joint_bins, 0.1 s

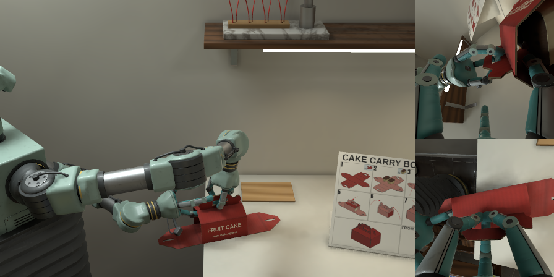R joints 103 43 -117 70 -90 91 -115, 572 -327 101, -7 18 -98, 32 -93 -19, 0, tips 0 -9 146, 6 -2 144, -5 6 146. L joints 48 -16 -88 76 -29 -76 106, 531 -296 141, 89 -42 14, 16 2 -99, 142, tips 0 82 146, 71 -41 146, -72 -41 146. Torso joints 378. Base. Camera -426 -1299 1102, 61 63 -48, 71 -70 0

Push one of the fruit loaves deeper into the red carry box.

128 128 128 128 128 128 128 64 128 129 127 128 128 127 129 128 127 129 127 128 124 127 130 129 255 128 128 128 128 128 128 128 128 128 128 128 128 128
